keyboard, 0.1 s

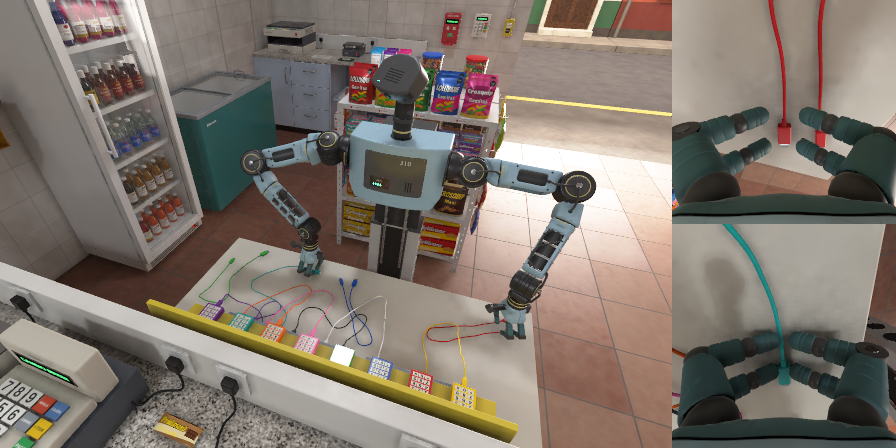R -97 1022 1023, 0 100 0, 50 0 87, 6, tips 19 -11 108, 19 12 108, -19 13 108, -19 -13 108. L 559 996 729, 0 100 0, -2 0 100, 25, tips 19 21 109, 19 -21 109, -19 -20 109, -19 20 109. Base. Camera 1013, 0 61 80, 100 0 0

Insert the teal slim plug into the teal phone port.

R> x6 thumb 0 1 0 index 0 -2 0
